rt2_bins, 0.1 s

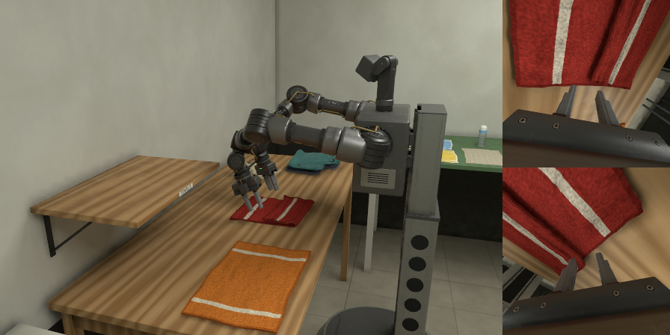R 514 -111 68, -36 -1 -93, 75 -59 -28, 36. L 520 123 68, -38 -1 -93, -93 -2 38, 36. Base. Camera -24 1668 765, 32 -89 -31, -94 -34 -2

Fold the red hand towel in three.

0 135 128 128 133 122 138 172 134 128 128 128 123 128 171 128 128 128
